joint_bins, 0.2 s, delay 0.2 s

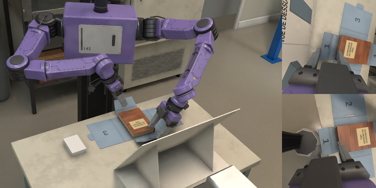R joints 76 23 97 117 -76 -84 3, 347 93 58, -4 43 -90, 91 38 14, 57. L joints 123 48 40 93 -26 -62 -32, 548 224 58, 5 -43 -90, -91 -38 13, 57. Torso joints 722. Camera 1600 -55 1010, -80 15 -58, 11 99 10

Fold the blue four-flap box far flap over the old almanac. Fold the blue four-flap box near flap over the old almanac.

131 122 131 112 131 129 116 190 140 135 123 146 125 129 137 152 128
